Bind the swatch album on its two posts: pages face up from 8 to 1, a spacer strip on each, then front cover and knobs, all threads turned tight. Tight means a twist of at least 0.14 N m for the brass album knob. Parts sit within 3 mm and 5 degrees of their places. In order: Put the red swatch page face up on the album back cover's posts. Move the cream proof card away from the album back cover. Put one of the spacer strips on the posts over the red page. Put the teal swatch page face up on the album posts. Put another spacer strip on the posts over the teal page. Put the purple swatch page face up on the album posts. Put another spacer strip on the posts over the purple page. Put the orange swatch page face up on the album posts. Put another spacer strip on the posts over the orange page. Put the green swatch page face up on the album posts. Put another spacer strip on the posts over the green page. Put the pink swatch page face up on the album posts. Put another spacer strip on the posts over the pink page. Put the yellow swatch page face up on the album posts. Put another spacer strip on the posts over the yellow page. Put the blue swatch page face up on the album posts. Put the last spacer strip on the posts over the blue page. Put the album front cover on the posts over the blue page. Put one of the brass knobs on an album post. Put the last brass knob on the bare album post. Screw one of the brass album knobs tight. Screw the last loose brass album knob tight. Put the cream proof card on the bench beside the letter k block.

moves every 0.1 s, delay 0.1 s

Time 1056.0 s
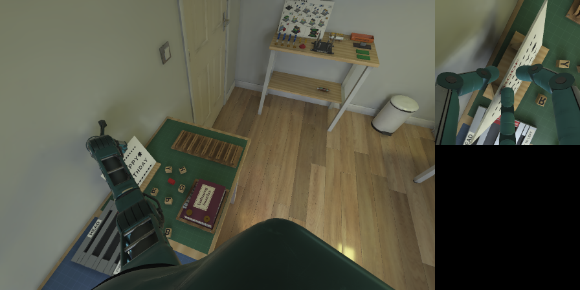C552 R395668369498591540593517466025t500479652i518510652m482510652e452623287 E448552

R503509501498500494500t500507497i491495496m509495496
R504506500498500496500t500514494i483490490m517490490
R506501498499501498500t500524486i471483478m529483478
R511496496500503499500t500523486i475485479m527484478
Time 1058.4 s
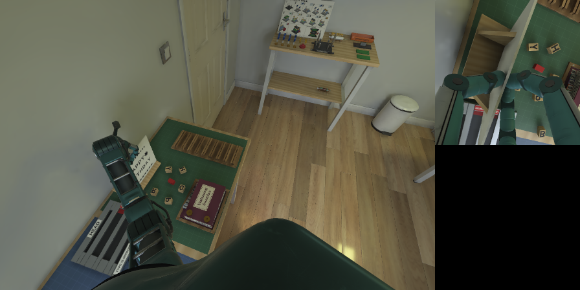C552 R412664364512592536588507454000t500489649i504502646m494504648e458629282 E448552

R500494499t500525483
hold
hold
R501490494
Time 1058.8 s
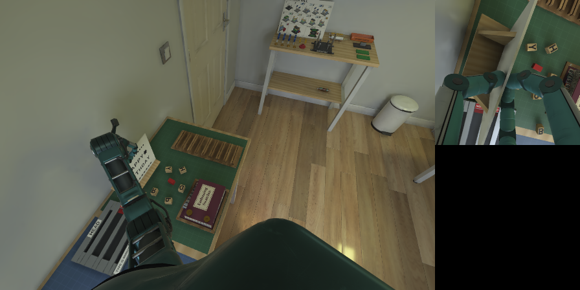C552 R412662364512592536588507454000t500489649i504502646m494504648e457628283 E448552

R502481486
R504480475i474485476
R506485465
R508492456500500500500
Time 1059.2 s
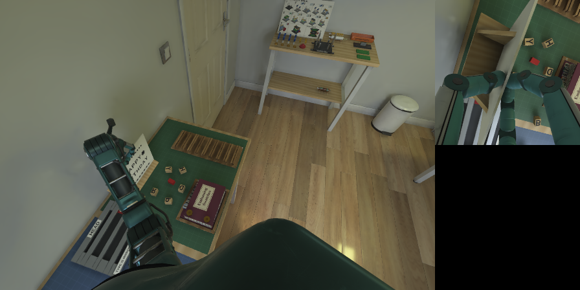C552 R413656356511592537588507454000t500489649i504502646m494504648e458630280 E448552

R508497450
R509500446500500500500
R510500444
R510500445500500499500
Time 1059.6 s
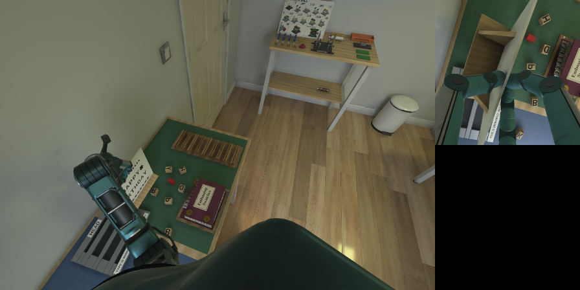C552 R417655336511592537589508454000t500489649i504502646m494504648e463639267 E448552

R509500447
R508500453
R507500460500499500500
R505500471
